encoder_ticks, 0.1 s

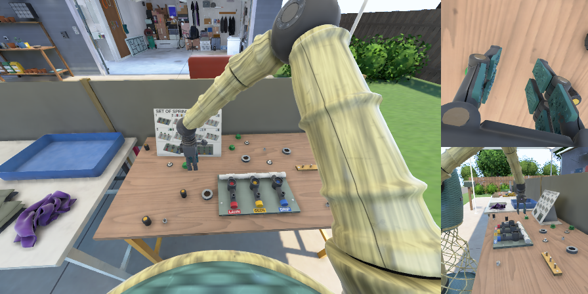R joints 128 -4 40 100 -44 -44 151, 668 141 87, -1 0 -100, -100 -5 1, 45. Torso joints 609. Base. Head 0 41. Camera 135 -1 666, 76 -1 -65, -1 -100 0
3499,2004,2502,3181,1553,1552,3769,45,609,0,0,2048,2043,2513

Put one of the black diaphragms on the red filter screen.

3463,1963,2519,3098,1565,1523,3762,45,609,0,0,2048,2043,2513
